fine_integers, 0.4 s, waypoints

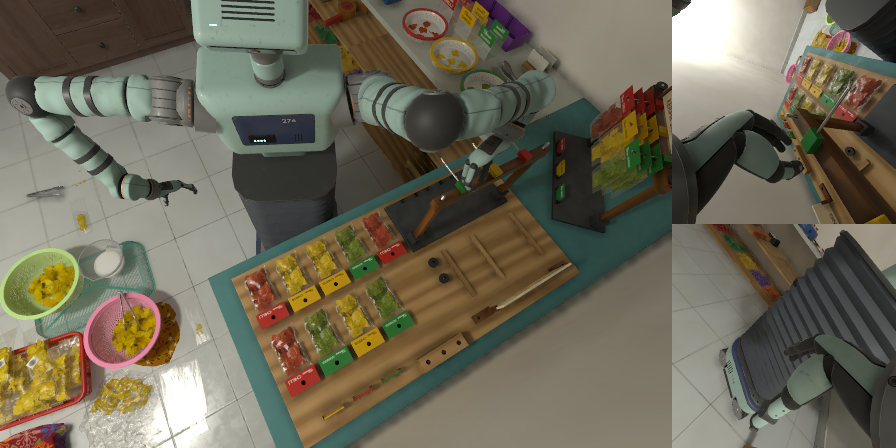R 63 -380 711, 1 0 -100, -50 87 -1, 81, tips 13 -10 103, 18 89 104, 3 90 105. L 283 455 1099, 35 18 -92, -47 88 -1, 24, tips 13 -22 104, 18 -59 105, 3 -59 105. Base. Camera 655 73 1749, -40 7 -91, 8 100 4
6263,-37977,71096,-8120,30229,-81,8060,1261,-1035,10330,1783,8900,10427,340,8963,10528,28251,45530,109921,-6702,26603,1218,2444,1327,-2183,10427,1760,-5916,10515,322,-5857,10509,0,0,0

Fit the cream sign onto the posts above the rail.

6316,-37870,71149,-8121,30239,-107,8060,1258,-1031,10331,1785,8896,10429,337,8961,10529,35526,55709,108071,-11610,23217,1502,1899,1269,-2314,10442,1758,-5522,10508,322,-5557,10509,-2,3,3
